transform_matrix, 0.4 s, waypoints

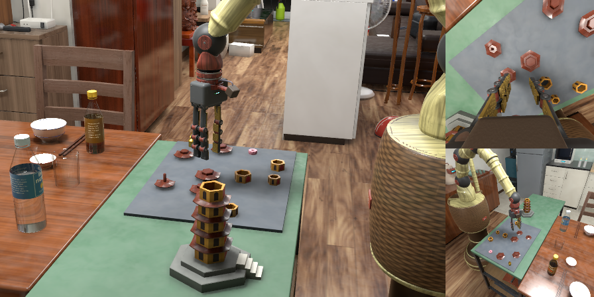R 617 -32 117, -1 1 -100, -50 -86 -1, 46. Base. Camera 337 1301 649, 17 -92 -37, -98 -19 2
matrix: 0.864 -0.503 -0.010 0.617 -0.503 -0.864 0.012 -0.032 -0.014 -0.006 -1.000 0.117; gripper: 0.046
base: 0.000 0.000 0.000

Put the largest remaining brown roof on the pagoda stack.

matrix: 0.864 -0.503 -0.004 0.628 -0.503 -0.864 0.004 -0.084 -0.006 -0.001 -1.000 0.079
